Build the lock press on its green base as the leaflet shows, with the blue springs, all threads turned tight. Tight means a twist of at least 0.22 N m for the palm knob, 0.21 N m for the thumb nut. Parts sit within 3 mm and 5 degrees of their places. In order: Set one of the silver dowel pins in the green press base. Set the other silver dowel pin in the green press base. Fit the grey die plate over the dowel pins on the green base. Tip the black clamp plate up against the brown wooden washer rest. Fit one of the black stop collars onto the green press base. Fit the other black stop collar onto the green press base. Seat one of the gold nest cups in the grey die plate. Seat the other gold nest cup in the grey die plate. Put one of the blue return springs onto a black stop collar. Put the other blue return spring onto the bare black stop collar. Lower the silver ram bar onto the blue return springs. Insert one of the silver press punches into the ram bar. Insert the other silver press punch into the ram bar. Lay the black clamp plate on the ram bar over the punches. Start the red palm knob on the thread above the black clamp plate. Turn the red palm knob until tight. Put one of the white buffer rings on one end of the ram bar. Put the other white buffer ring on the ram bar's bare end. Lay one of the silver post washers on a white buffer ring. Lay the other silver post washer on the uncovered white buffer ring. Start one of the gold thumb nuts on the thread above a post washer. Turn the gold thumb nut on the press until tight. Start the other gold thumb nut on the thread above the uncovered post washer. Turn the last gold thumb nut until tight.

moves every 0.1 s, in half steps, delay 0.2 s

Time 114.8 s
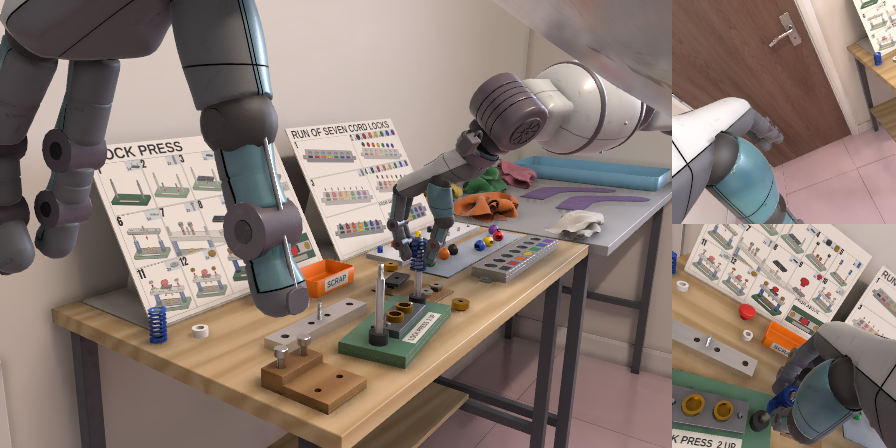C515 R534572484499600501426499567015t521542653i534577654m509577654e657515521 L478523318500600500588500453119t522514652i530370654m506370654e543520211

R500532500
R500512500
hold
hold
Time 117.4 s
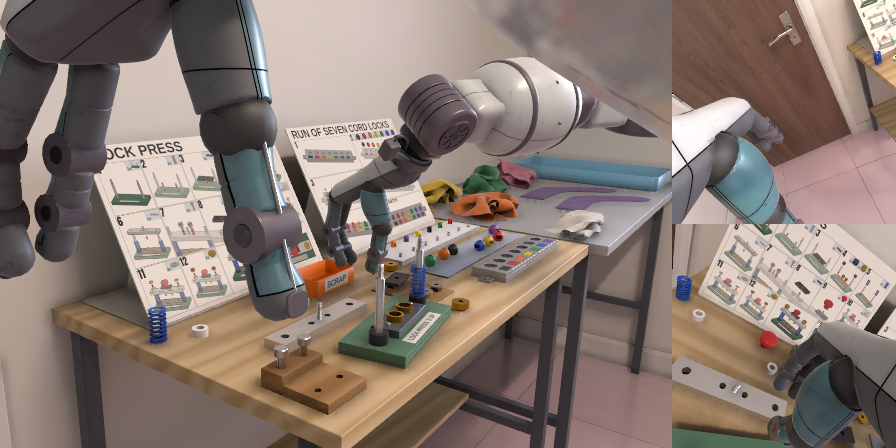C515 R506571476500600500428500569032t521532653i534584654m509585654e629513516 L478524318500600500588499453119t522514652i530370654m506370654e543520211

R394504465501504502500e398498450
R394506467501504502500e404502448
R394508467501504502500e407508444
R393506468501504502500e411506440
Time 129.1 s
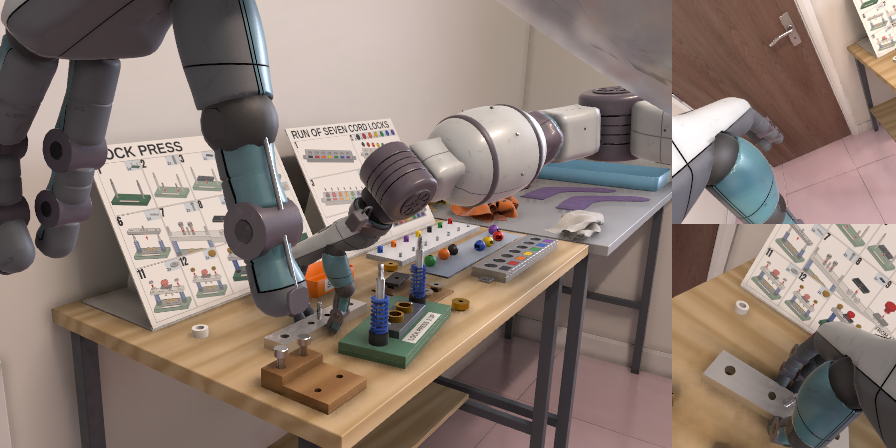C515 R494594471499600500419500558034t521531653i533586654m509586654e616523512 L479524318500600500588500453119t522514652i530370654m506370654e543520211

R500466500
R504438500500496500500
R510416498502494499500e518460506
R518400497501492502500e527450508
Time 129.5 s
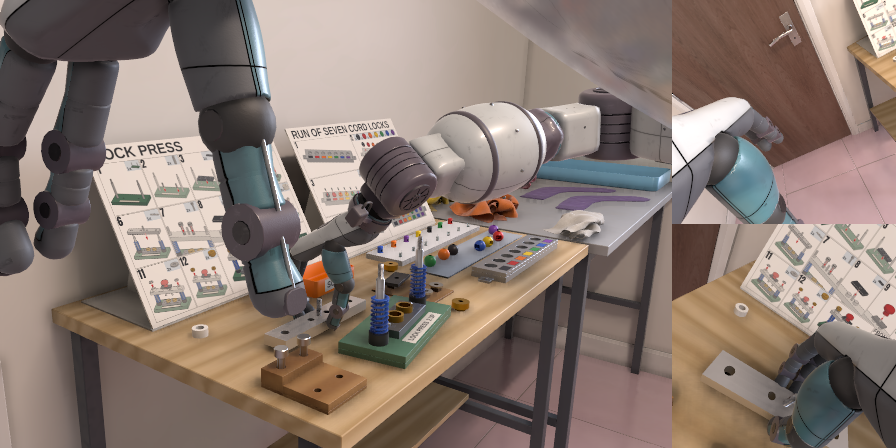C515 R494591471499600500418500558034t521532653i534586654m509586654e617522512 L478524318500600500588500453119t522514652i530370654m506370654e543520211

R528394495500490500500e534450509
R543398495500490500500e543458510 Le503498501
R556404493500490500500e554464514
R574422490499490498500e565470516
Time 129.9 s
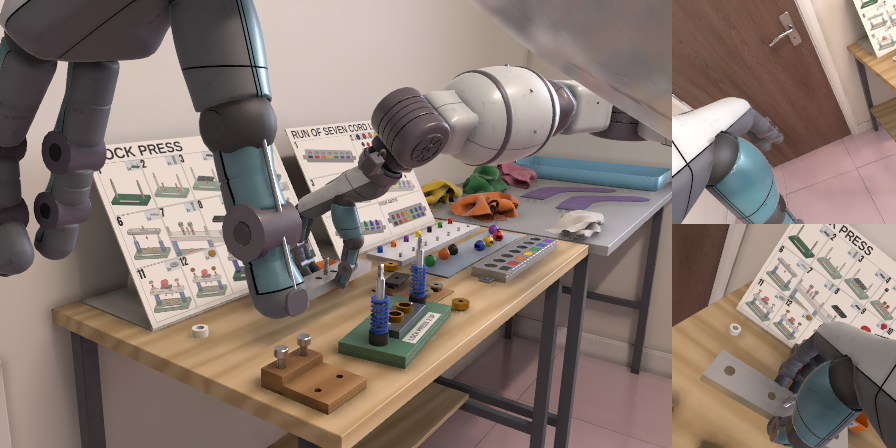C515 R498570470499600500415499552034t521532653i534586654m509586654e624511514 L478524318500600500588500453119t522514652i530370654m506370654e543520211

R586440487499490498500e572478517
R586464487499492498500e572490517
R580488490499492498500e570502516
R558510493
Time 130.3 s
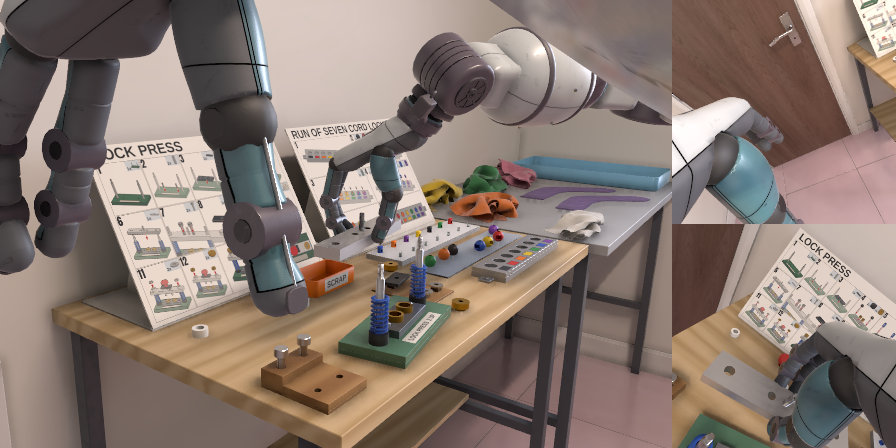C515 R512557468499600500412499547034t521532653i534586654m509586654e634507517 L478523318500600500588500453119t522514652i530370654m506370654e543520211

R533520497
R512516497
hold
hold
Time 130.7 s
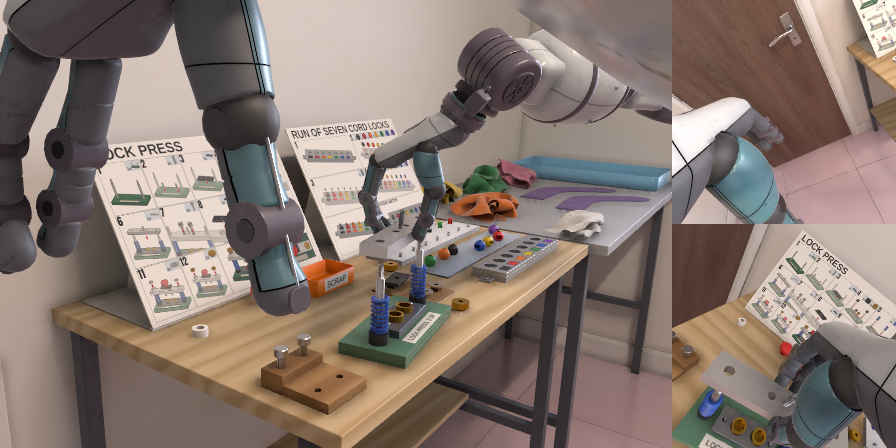C515 R524557467499600500410499544034t521532653i534586654m509586654e645508519 L479523318500600500588500453119t522514652i530370654m506370654e543520211

R500498500
R500500500
R500506500
R500514500
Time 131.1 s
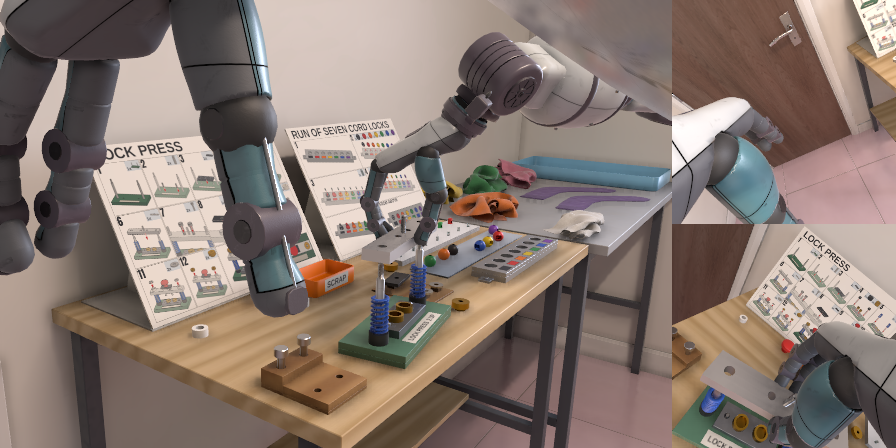C515 R524558466499600500410499544034t521532653i534586654m509586654e645509519 L478524318500600500588500453119t522514652i530370654m506370654e543520211

R500520500
R500524500
R500524500
R500524500
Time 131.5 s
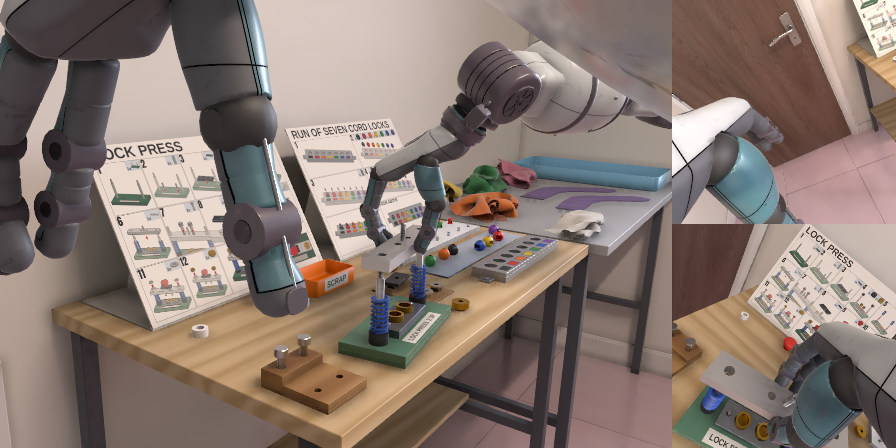C515 R524562466500600500410500544034t521532653i534586654m509586654e645510519 L478524318500600500588500453119t522514652i530370654m506370654e543520211

R500526500e497504499
R500528500
R502528499
R502528499
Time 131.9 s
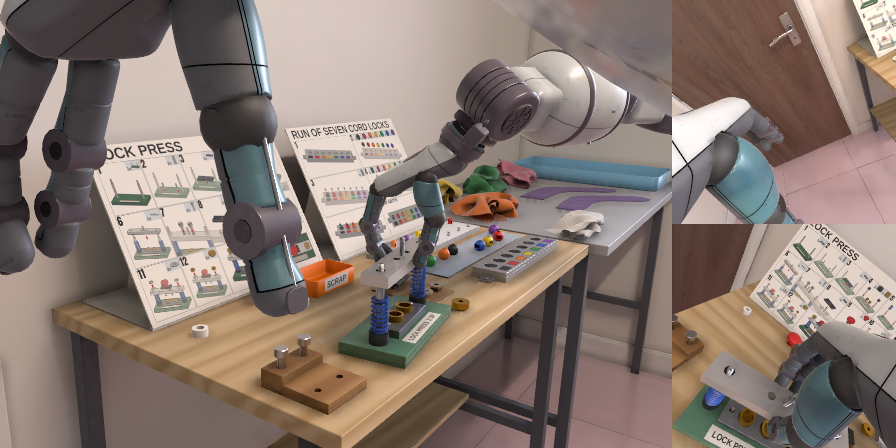C515 R524567467500600500410500544034t521532653i534586654m509586654e645512519 L478523318500600500588500453119t522514652i530370654m506370654e543520211

R500516500
hold
hold
R500502500t502518495i499491498m499491497
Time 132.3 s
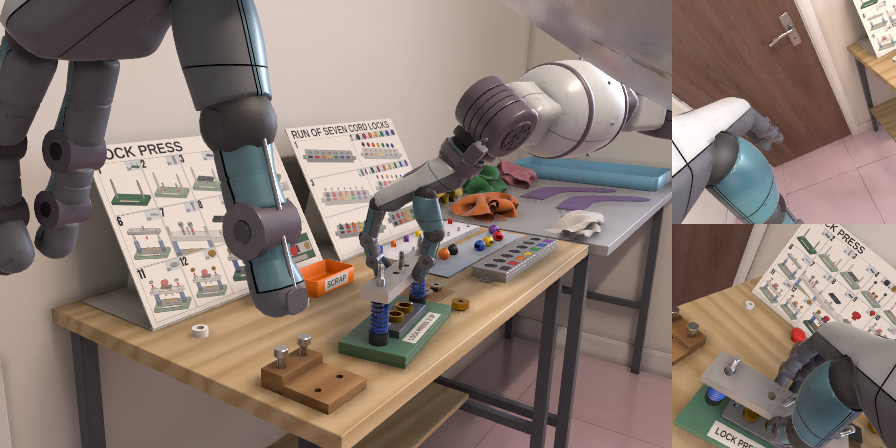C515 R524572467500600500410500544034t521532653i534586654m509586654e645514520 L478524318500600500588500453119t522514652i530370654m506370654e543520211

Rt501506499i500497500m500497499
Rt500499500i500501500m500501500
R500500500500502500500
Ri500501500m500501500
R499498498t500499500i500501500m500501500
R499484498t500497500i500503500m500503500
R499466498t500496500i500504500m500504500
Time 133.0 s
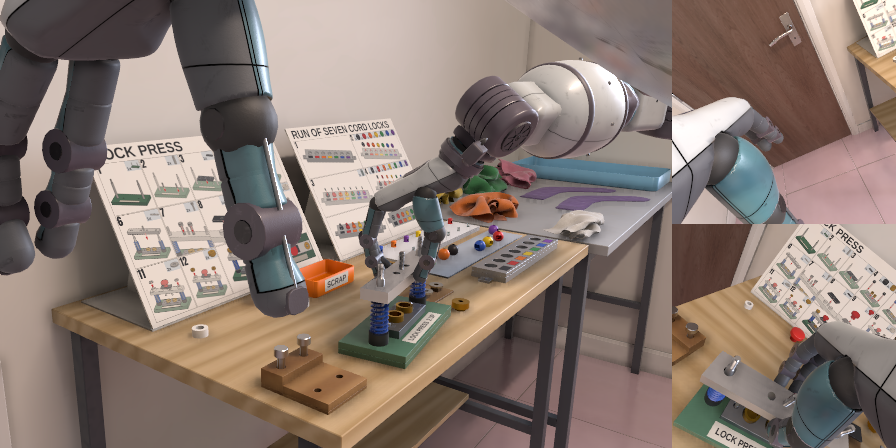C515 R524572467499600500411500545038t521529653i534588654m509588654e645514520 L478524318500600500588500453119t522514652i530370654m506370654e543520211

R492450491500498500500i500503500m500502500e489474496
R480444478t500502500i500499500m500498500e471470493
R460446458500496500500t500505500i500494500m500494500e445468484
R447454442i500491500m500491500e423468477
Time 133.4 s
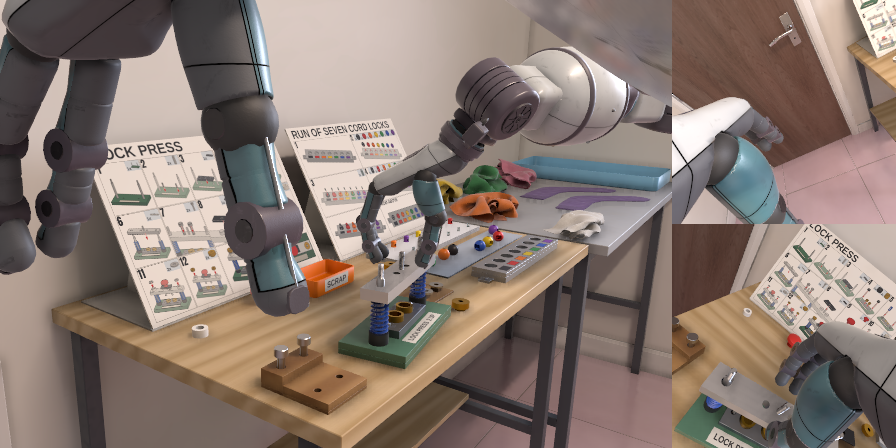C515 R523565465499600500410499544045t521526653i534592654m509591654e644512519 L479524318500600500588500453119t522514652i530370654m506370654e543520211

R435468430500496500500t500504500i500491500m500495500e406468468
R430482423500496500500t500503500i500496500m500495500
R429498420500494500500t500503500i500497500
R429508421t500503500e401494457
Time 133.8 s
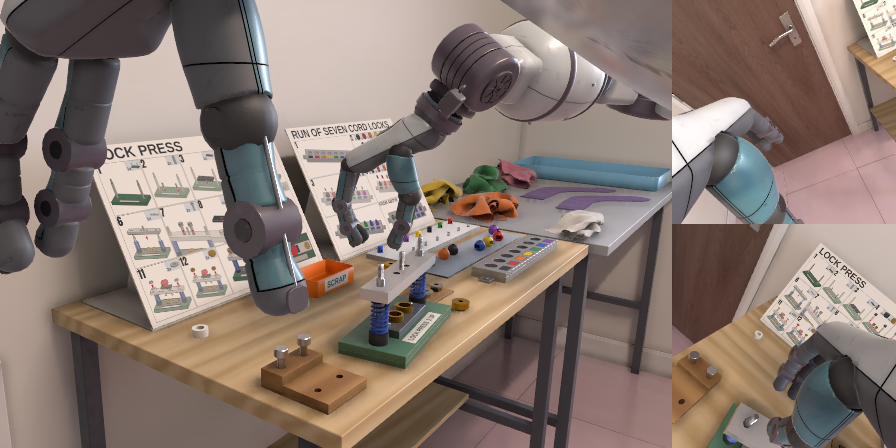C515 R512556453500600500409500542031t521531653i534582654m509583654e630505515 L478523318500600500588500453119t522514652i530370654m506370654e543520211

R430522423501496502500t500502500i500499500e407496455
R432532427501496502500t501509498i499496499m499495499e413506454
R439550433501494502500t500502500i500500501m500499500e421518458
R447560442t500504499i500498500m500498499
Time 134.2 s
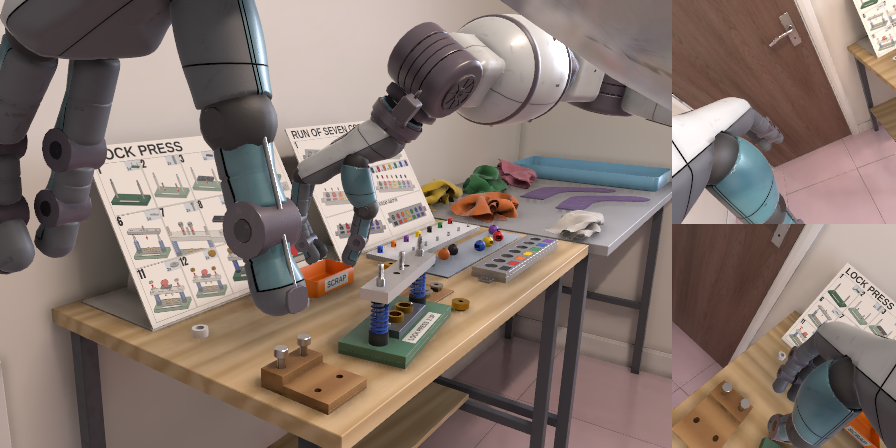C515 R497558437500600500408500539025t522534653i534580654m509581654e609503507 L479524318500600500588500453119t522514652i530370654m506370654e543520211

R462568457498496501500t499497501i500502501m500502501
R476564475i500501500
R489552489499498503500
R498536494e495516498
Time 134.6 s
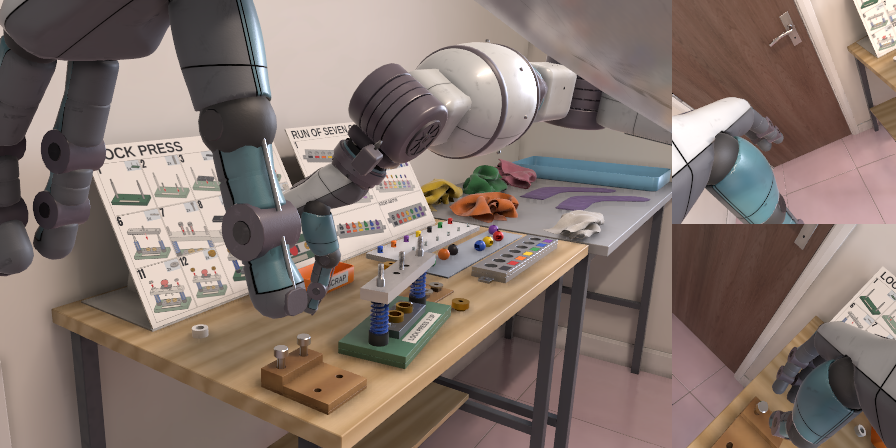C515 R487571426500600500407500536021t522537653i534580655m509579654e595509499 L478524318500600500588500453119t522514652i530370654m506370654e543520211

R501520497
hold
hold
hold
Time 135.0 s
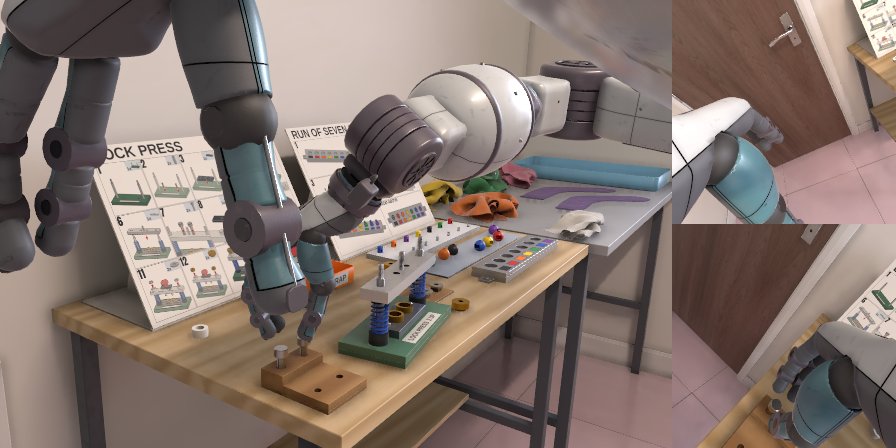C515 R486577425499600500406499535023t521536653i534580655m509580655e593513498 L479523318500600500588500453119t522514652i530370654m506370654e543520211

R491512504
R483524507
R485532506
R495532504t500502500i500498500m500498500
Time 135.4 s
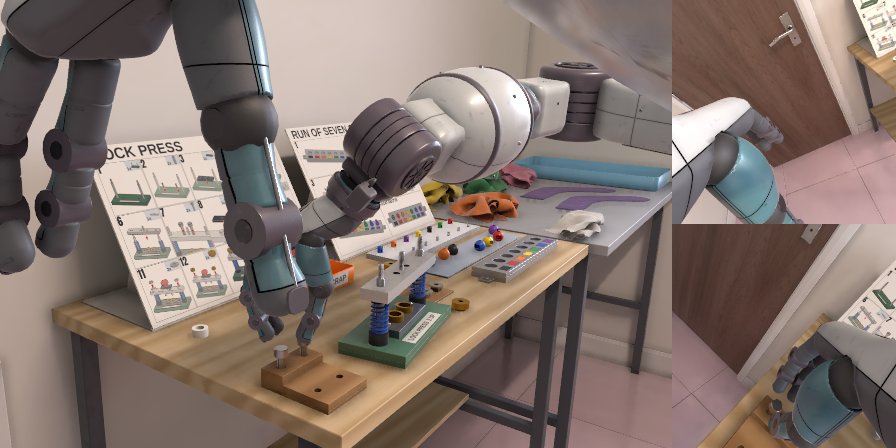C515 R485579426499600499406499535024t521536653i534580655m509580655e593513498 L479523318500600500588500453119t522514652i530370654m506370654e543520211

R499524503t500505500i500495500m500495500
R501514502i500495500m500495500
R500506500t500504500i500494500m500495500
Rt500504500i500494500m500495500
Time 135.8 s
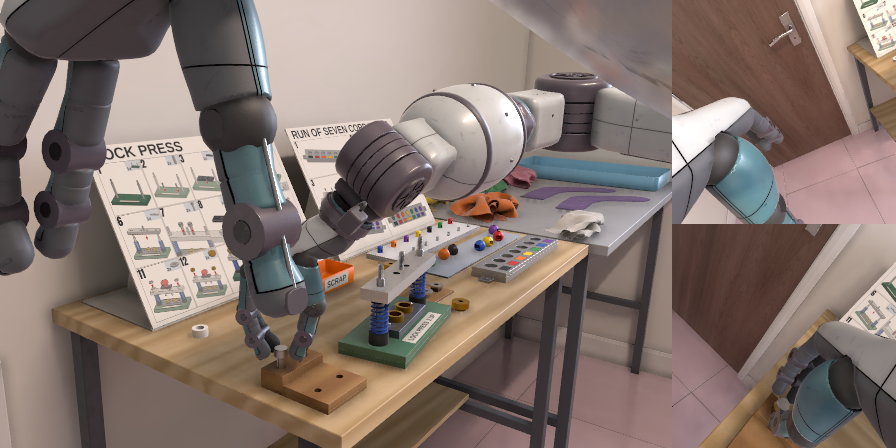C515 R484584426499600500406499535017t522539653i534577655m509577655e592517498 L478524318500600500588500453119t522514652i530370654m506370654e543520211

Rt500504500i500494500m500495500
Rt500499500m500499500
Rt500504499i499498499m500498499
Rt501509497i499498498m500497497
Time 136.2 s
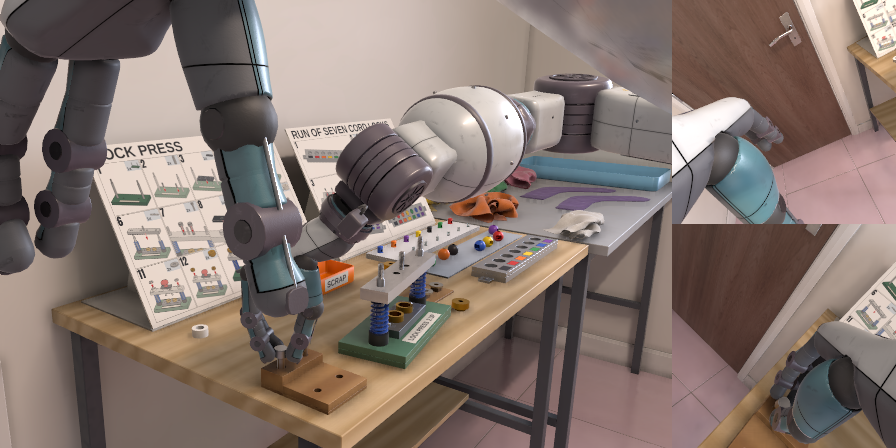C515 R484585426499600500406499535010t522541654i534571655m509572655e592518498 L478524318500600500588500453119t522514652i530370654m506370654e543520211

R500498500m500497498
R500488500t501507498e499486498
R500474500i499496499
R500454500
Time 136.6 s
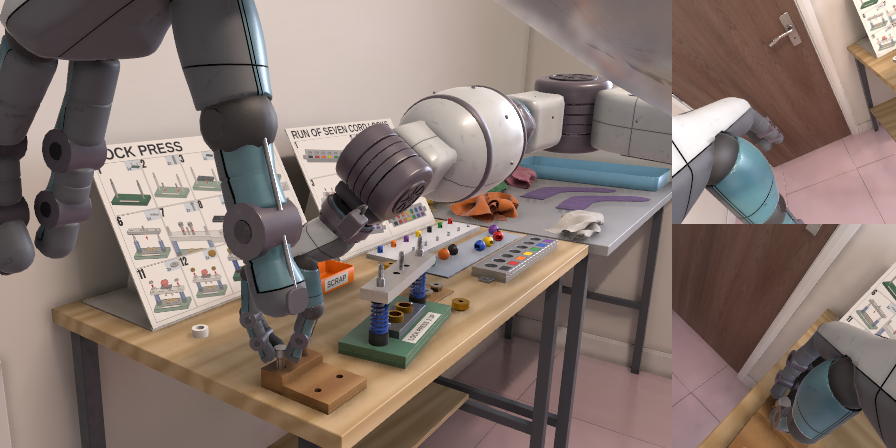C515 R484585426499600499406499535008t522543653i534572654m509572654e592518498 L478524318500600500588500453119t522514652i530370654m506370654e543520211

R503436503
R511422511e518458507
R522412521t500507498e529448512
R536412534m500496499
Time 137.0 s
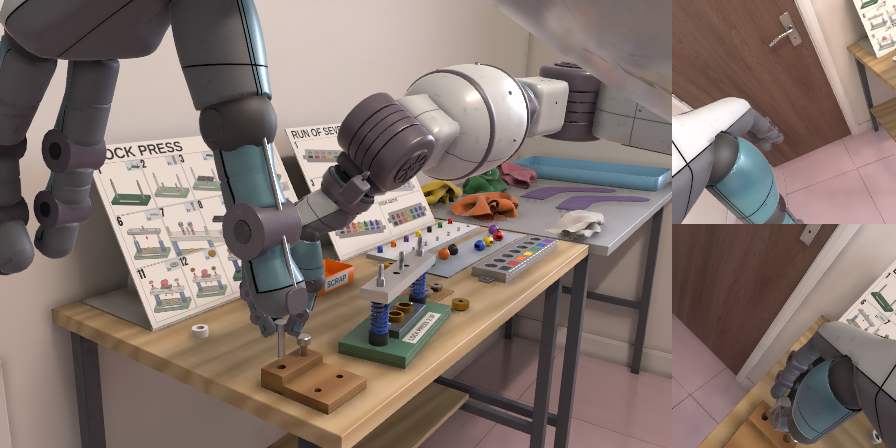C515 R485573427499600499406499535008t522543653i534571655m509572654e594511498 L478524318500600500588500453119t522514652i530370654m506370654e543520211

R550424546
R559440557t501508498i499495499m500495498
R566452563t501509497i499495498e580480540 Le500502500
R570468568501502497500e587486541
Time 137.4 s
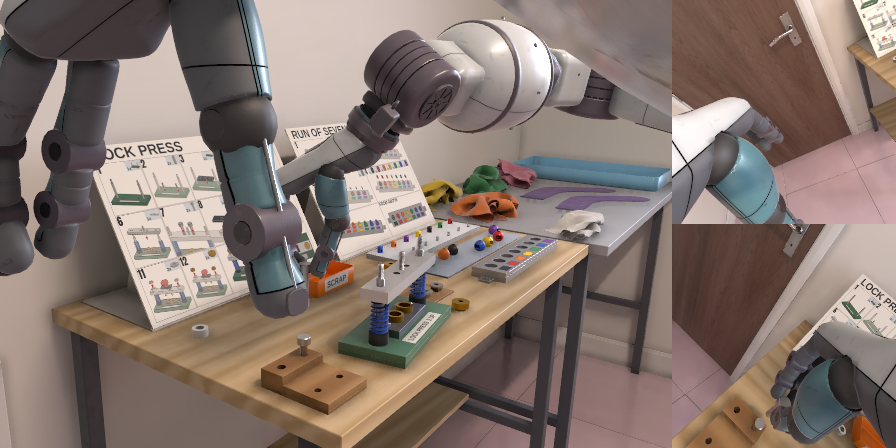C515 R492558434498600500406499535008t522543653i533571655m509572655e602505503 L478524318500600500588500453119t522514652i530370654m506370654e543520211

R573476569m499495498e591496539
R574488571e595510540
R574500571e598514536
R567508565e591512529
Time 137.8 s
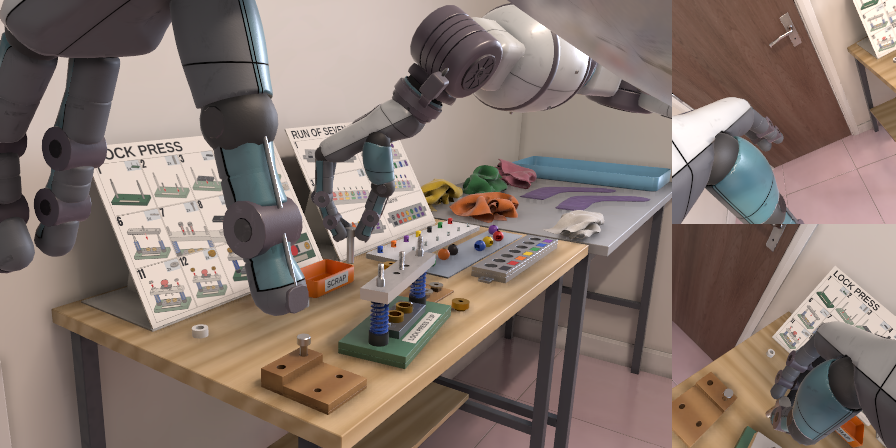C515 R507551448499600500407499536008t522543652i533571654m509572654e619502511 L479524318500600500588500453119t522514652i530370654m506370654e543520211

R559522555
R538528538
R521532519
R508522508
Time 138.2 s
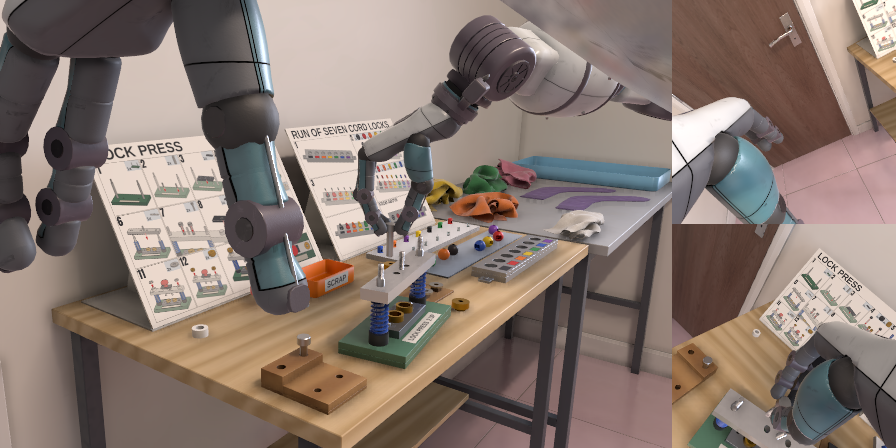C515 R521555461499600500407499536008t522543652i533571654m509572654e641507518 L479523318500600500588500453119t522514652i530370654m506370654e543520211

hold
hold
hold
R500506500
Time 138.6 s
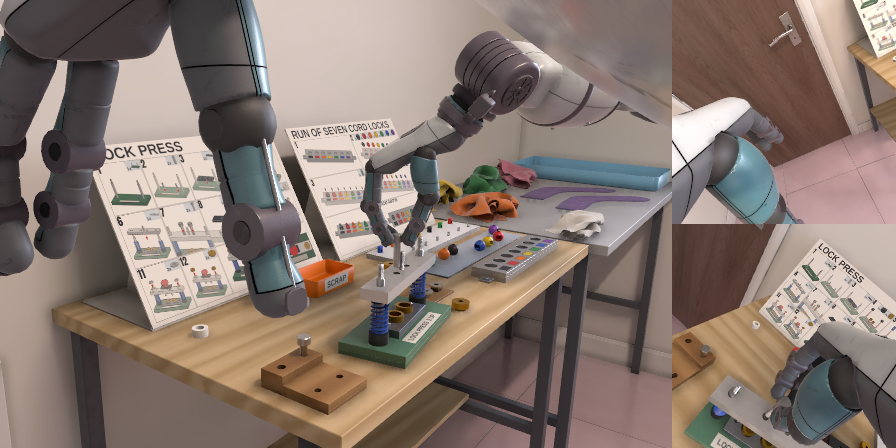C515 R522558462499600500407499536008t522543652i533571654m509572654e642509519 L478524318500600500588500453119t522514652i530370654m506370654e543520211

R500512500502498499500
R500516500
R500514500
R500510500
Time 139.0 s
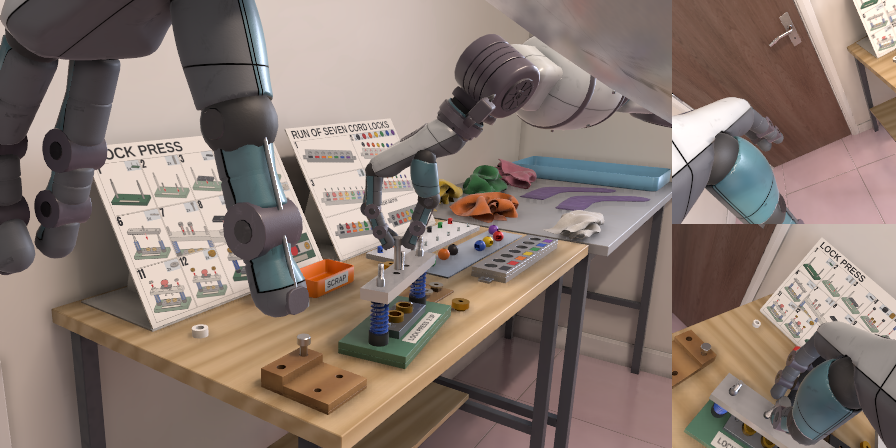C515 R522559462500600501407499535008t522543652i533571654m509572654e642509519 L478524318500600500588500453119t522514652i530370654m506370654e543520211

R500504500501500502500
hold
hold
R500506500
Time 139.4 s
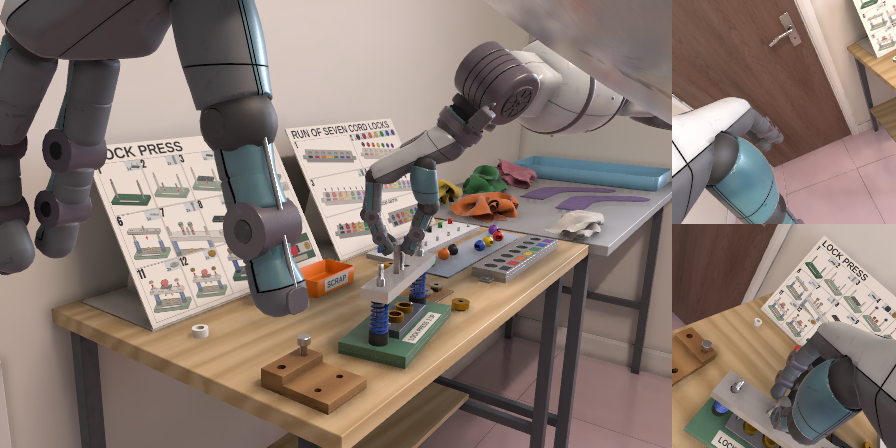C515 R522561462499600501406499535008t522543652i533571654m509572654e642510519 L478524318500600500588500453119t522514652i530370654m506370654e543520211

R500512500
R500518500
R500518500
R500520500e500500500
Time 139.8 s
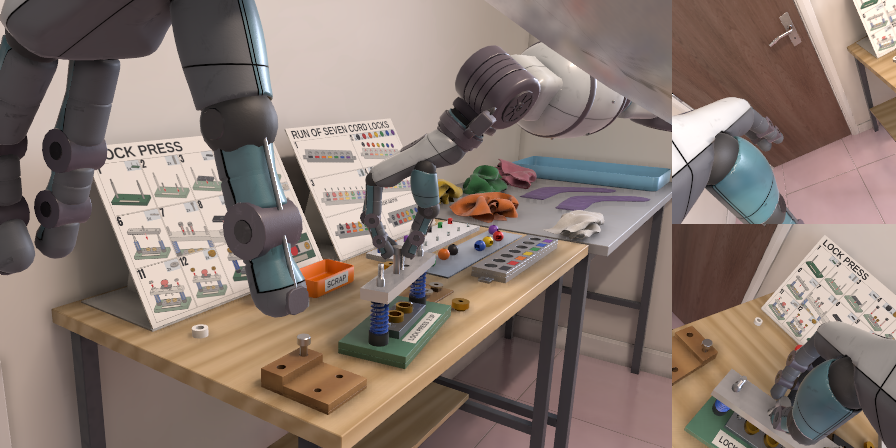C515 R522562462499600502406499535008t522543652i533571654m509572654e642511519 L478524318500600500588500453119t522514652i530370654m506370654e543520211

R500518500
R500516500
R502518499
R500510500
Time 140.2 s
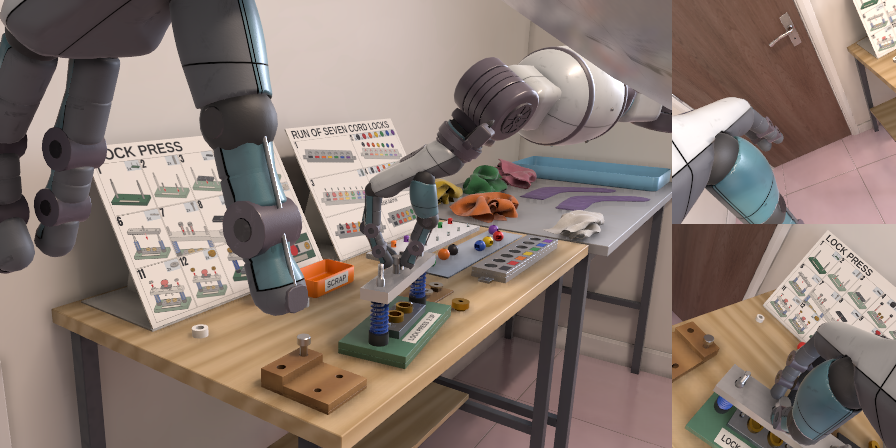C515 R522566462499600502406499535008t522543652i533571654m509572654e642511519 L478523318500600500588500453119t522514652i530370654m506370654e543520211

R500504500
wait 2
Rt500504499i500498500m500498499
Rt499500500i500499500m500499500
Rt500499500i500501500m500501500
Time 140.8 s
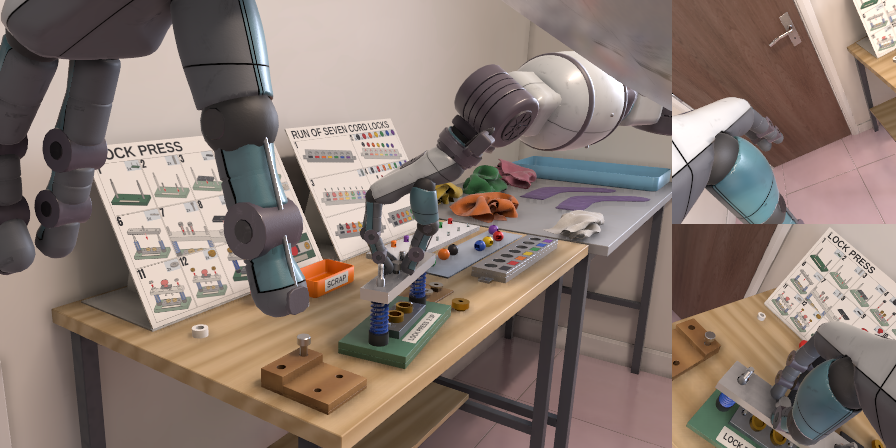C515 R522568462499600501406498535008t522543652i533571654m509572654e642513519 L479523318500600500588500453119t522514652i530370654m506370654e543520211

hold
Rt501500500i500502500m500502500
R500500500t500499500i500502500m500502500
R500486500t500497500i500505500m500504500
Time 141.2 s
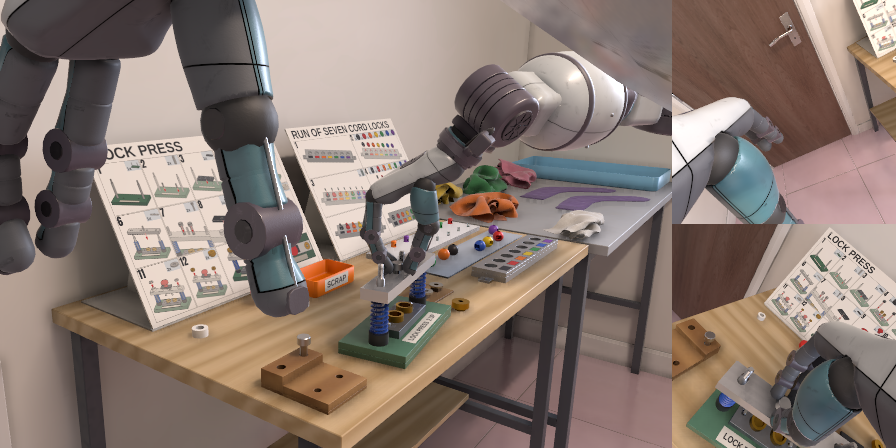C515 R522568462499600501406498535011t521541653i533571654m509573655e642513519 L479524318500600500588500453119t522514652i530370654m506370654e543520211

R497470497t500499499i500503500m500502500
R486454488500502500500t500496500i500506500m500505500
R475448478500504500500
R457452462500504500500m500504500e438466481 Le500502500
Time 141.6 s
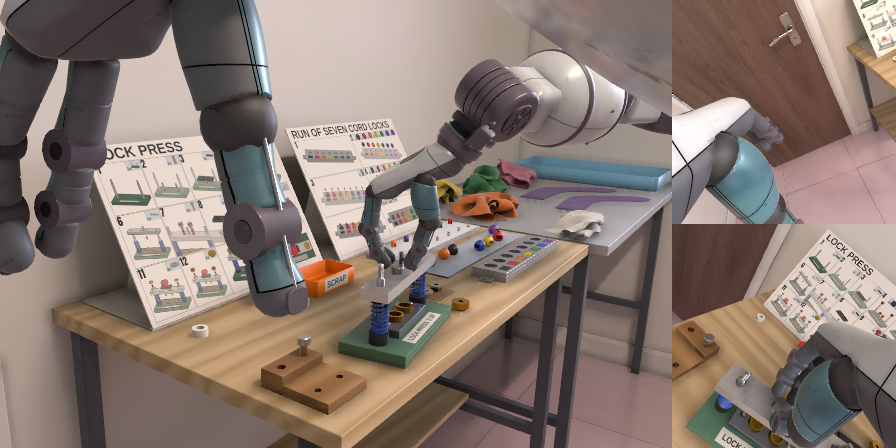C515 R522564462499600501407499535016t521539652i533575654m509576654e641511519 L478524318500600500588500453119t522514652i530370654m506370654e543520211

R444466446499506498500i500502501e417466473
R433484435499506498500e403472465
R429502430500506500500e399488463
R430520432501506502500e402494459
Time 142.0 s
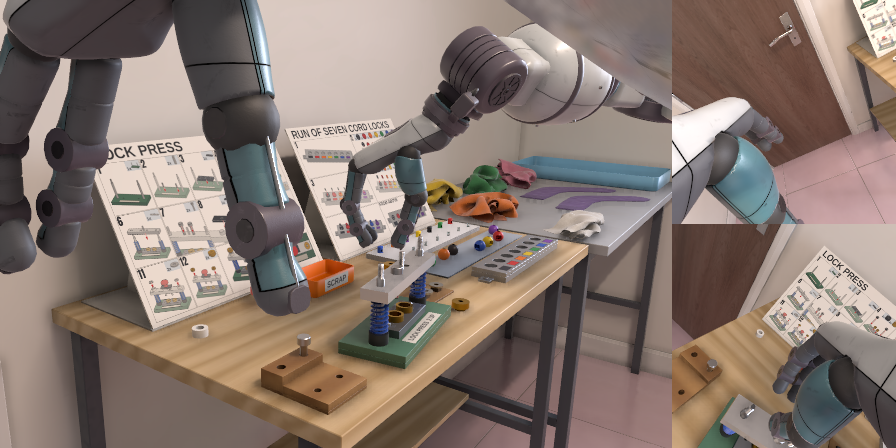C515 R514556455499600501408499538023t521536653i533580654m509580654e631506515 L479523318500600500588500453119t522514652i530370654m506370654e543520211

R434536437501506502500
R444554446498506501500
R455568456498506501500
R469568472499506503500e456528479
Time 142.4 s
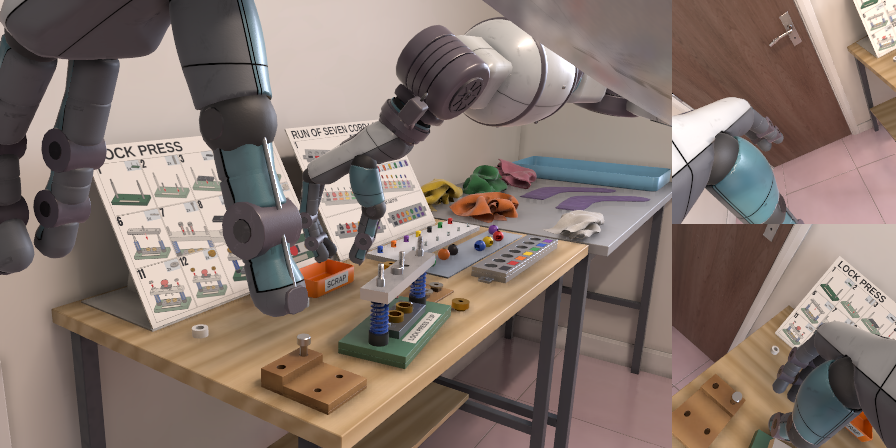C515 R498560440500600501410500543024t521536653i534580655m509581655e606506506 L478523318500600500588500453119t522514652i530370654m506370654e543520211

R482562484
R494548492501502502500
R498534496
R500518500
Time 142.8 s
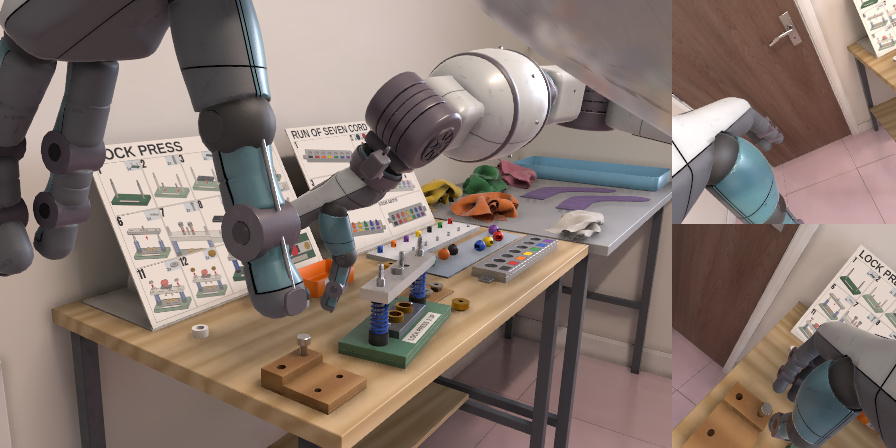C515 R493572434500600500411500546024t521536653i534580655m509581655e600510503 L478524318500600500588500453119t522514652i530370654m506370654e543520211

R500508500
hold
hold
R493512503
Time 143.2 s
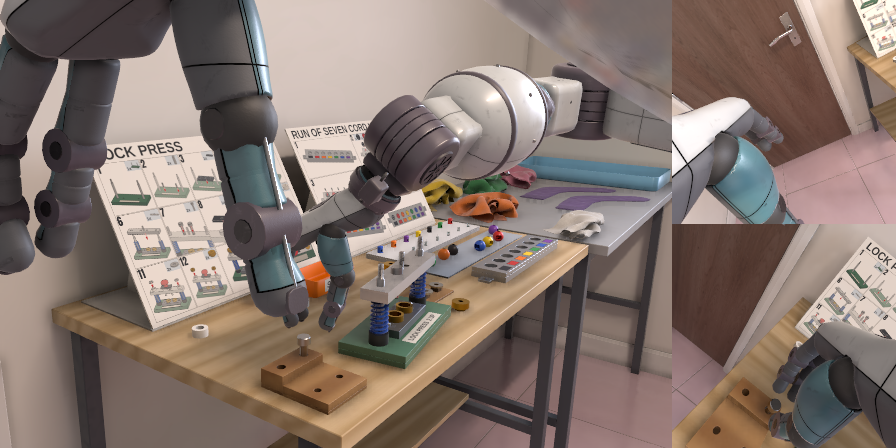C515 R492577434499600500411499546024t521536653i534580655m509581655e599513502 L478524318500600500588500453119t522514652i530370654m506370654e543520211

R486524508
R486534508e495512498
R493532505t500501501i500497500m500498500
R498522501500502500500t500504501i500494500m500495500
R502514499t500505500i500494500
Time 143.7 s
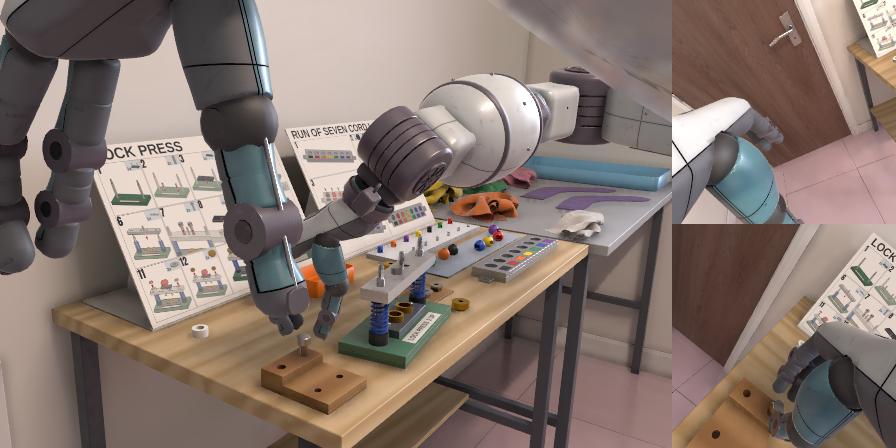C515 R490581435499600500411499546024t521536653i534580655m509581655e598515502 L478524318500600500588500453119t522514652i530370654m506370654e543520211

R500506500t500506500i500494500m500495500
Rt500506500i500494500m500495500
Rt500505500i500493500m500495500
Rt500502499i500497499m500499499
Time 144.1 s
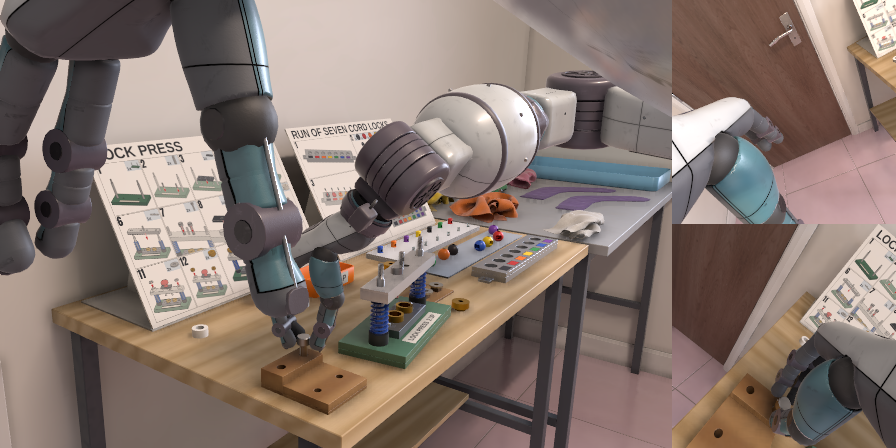C515 R490585435499600500412499547014t521541653i534574655m509575655e598517502 L478524318500600500588500453119t522514652i530370654m506370654e543520211

Rt501506498i499498499m500498499
Rt501510497i499497498m500497498
R500498500t501512497i499495498m500495498
R500488500t501511497
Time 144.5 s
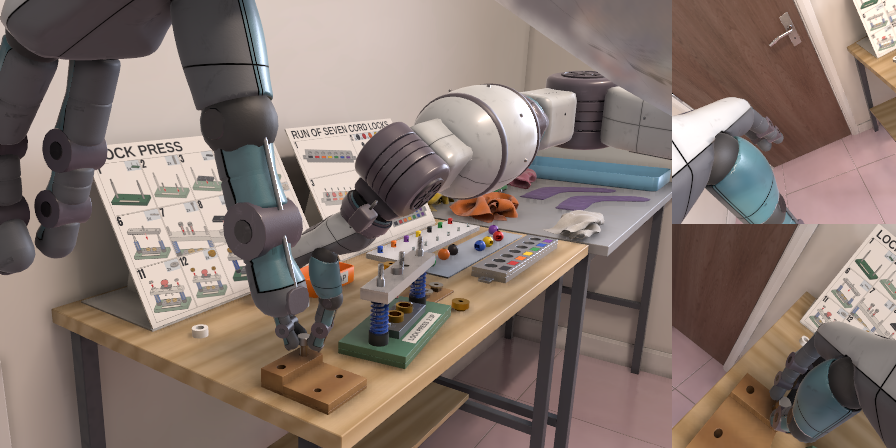C515 R490585435499600500412499547009t521543653i534571655m509573655e598517502 L478524318500600500588500453119t522514652i530370654m506370654e543520211

R500474500i499494498m500494498
R501454502
R501438506e510464502
R502428521e521458508
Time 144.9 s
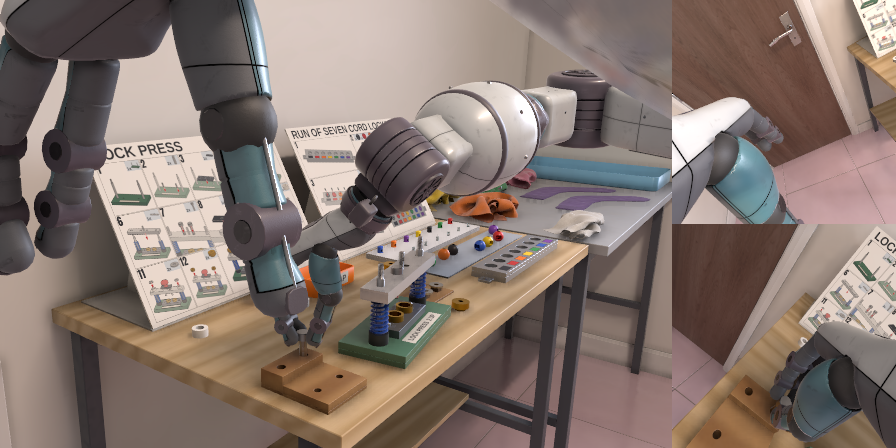C515 R490583435499600500412499547007t522544653i534570655m509573655e598516502 L478524318500600500588500453119t522514652i530370654m506370654e543520211

R506424539e532462514
R513430562e547474523
R520438576e558482529
R530452585e570484536
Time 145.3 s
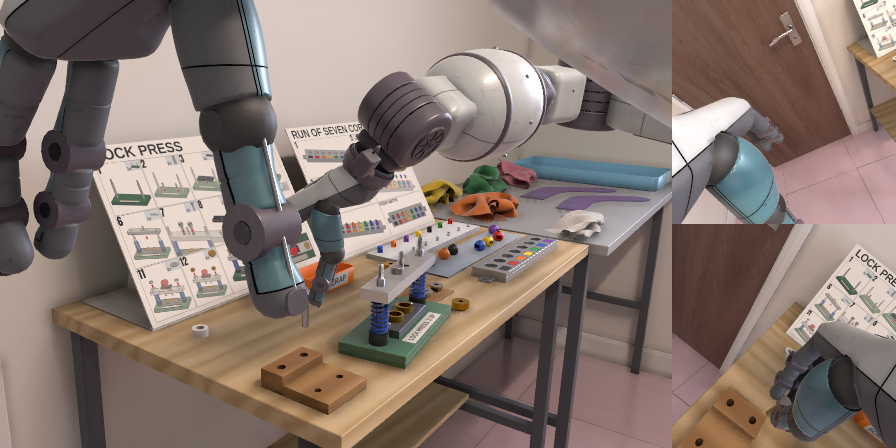C515 R491569439499600500412499547007t522544653i534570655m509573655e602509503 L478524318500600500588500453119t522514652i530370654m506370654e543520211

R541460585e578492536
R556470580500502500500e585498536
R569478570e591500535
R583486558e597504533
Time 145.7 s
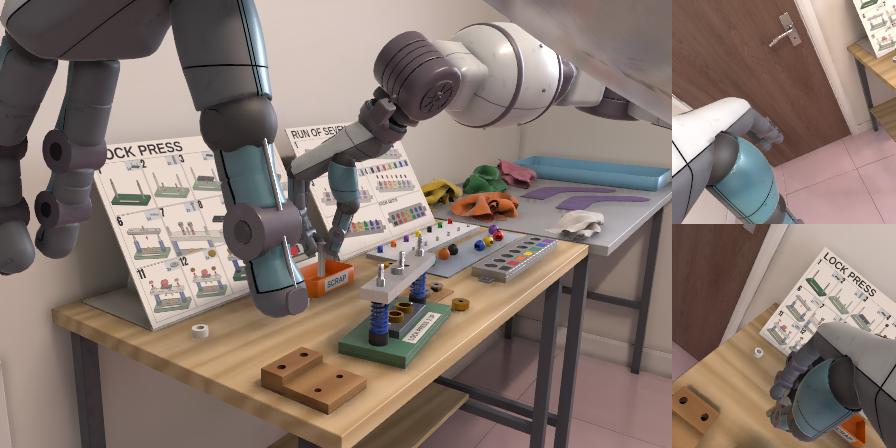C515 R497558456499600500412499547007t522544653i534570655m509573655e616505510 L478524318500600500588500453119t522514652i530370654m506370654e543520211

R591492544e599504529
R590502531
R578504519
R557512511
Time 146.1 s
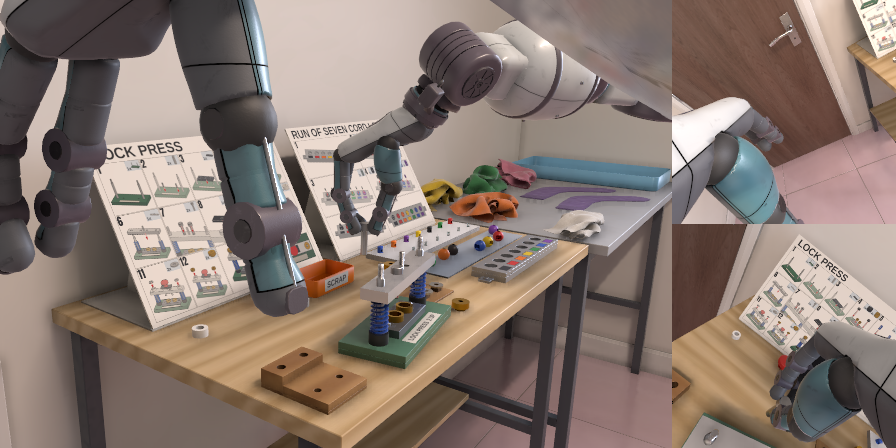C515 R516555469498600500412498547007t522544653i534570655m509573655e640507518 L479524318500600500588500453119t522514652i530370654m506370654e543520211

R536518504
R516514502
hold
R500500500
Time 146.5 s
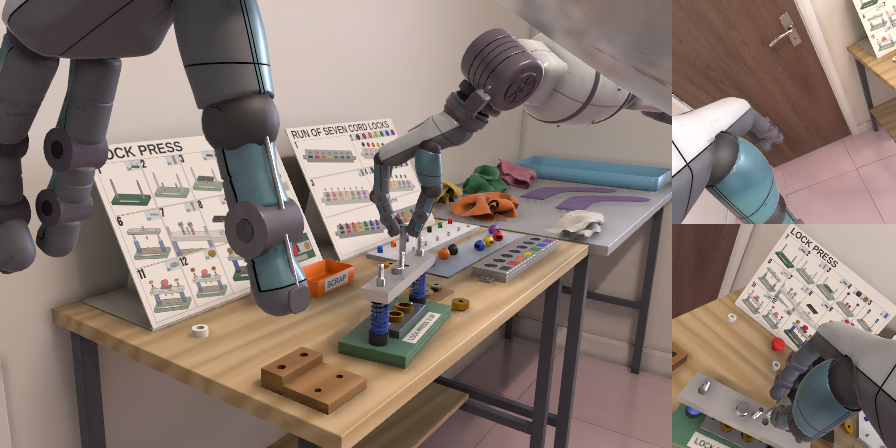C515 R527557471499600500412499547007t522544653i534570655m509573655e649510520 L479523318500600500588500453119t522514652i530370654m506370654e543520211

hold
R500500500
R500506500501500497500
R500512500501498497500
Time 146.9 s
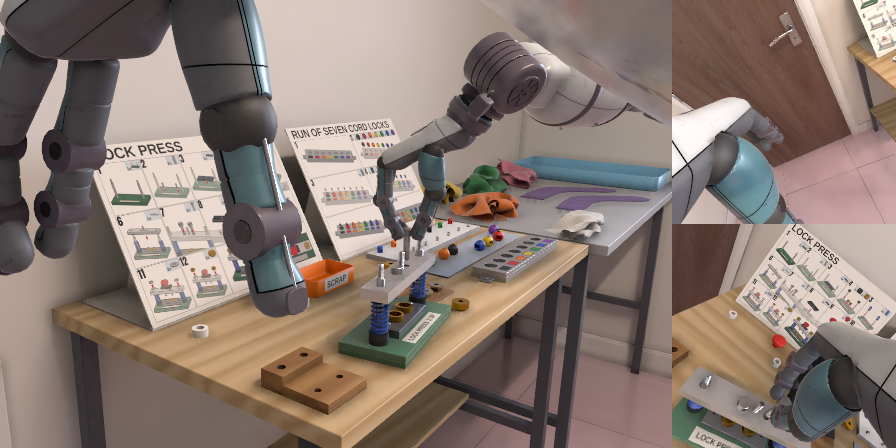C515 R527558471499600500412499548007t522544653i534570655m509573655e649509520 L478524318500600500588500453119t522514652i530370654m506370654e543520211

R500516500502498499500
R500514500
R500508500
hold
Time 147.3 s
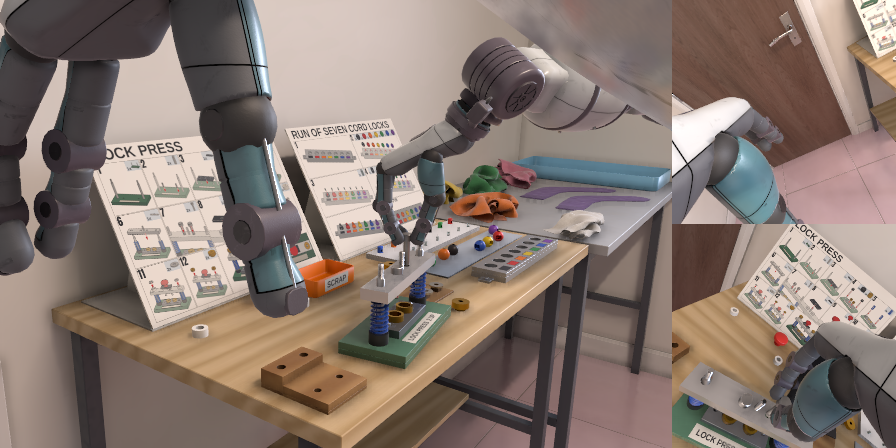C515 R527560471500600501412499547007t522544653i534570655m509573655e648510520 L478524318500600500588500453119t522514652i530370654m506370654e543520211

R500500500
hold
R500502500
R500508500
R500514500
R500518500
